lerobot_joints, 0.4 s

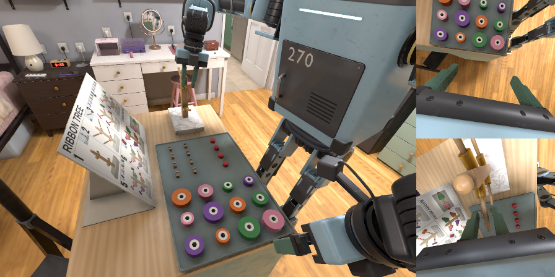R joints 112 72 -110 133 78 -74 -13, 356 -303 217, 19 4 -98, -95 26 -18, 28. L joints 64 67 -58 107 98 -85 111, 395 316 191, -9 -36 -93, -97 26 0, 110. Torso joints 509. Base. Camera 637 368 530, -39 -68 -62, -88 47 4
{"right_j1.pos": 111.5, "right_j2.pos": 72.1, "right_j3.pos": -109.6, "right_j4.pos": 133.1, "right_j5.pos": 78.1, "right_j6.pos": -74.3, "right_j7.pos": -12.9, "right_grip.pos": 25, "left_j1.pos": 64.5, "left_j2.pos": 66.8, "left_j3.pos": -57.9, "left_j4.pos": 106.7, "left_j5.pos": 97.5, "left_j6.pos": -84.9, "left_j7.pos": 110.5, "left_grip.pos": 100, "t1.pos": 509.0, "forward.pos": 0.0, "left.pos": 0.0, "turn_left.pos": 0.0}

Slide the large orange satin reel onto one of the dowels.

{"right_j1.pos": 118.2, "right_j2.pos": 64.6, "right_j3.pos": -106.2, "right_j4.pos": 132.1, "right_j5.pos": 87.8, "right_j6.pos": -80.6, "right_j7.pos": 2.8, "right_grip.pos": 25, "left_j1.pos": 64.6, "left_j2.pos": 66.8, "left_j3.pos": -57.8, "left_j4.pos": 106.9, "left_j5.pos": 97.6, "left_j6.pos": -85.0, "left_j7.pos": 110.6, "left_grip.pos": 100, "t1.pos": 508.1, "forward.pos": 0.1, "left.pos": 0.0, "turn_left.pos": 0.0}
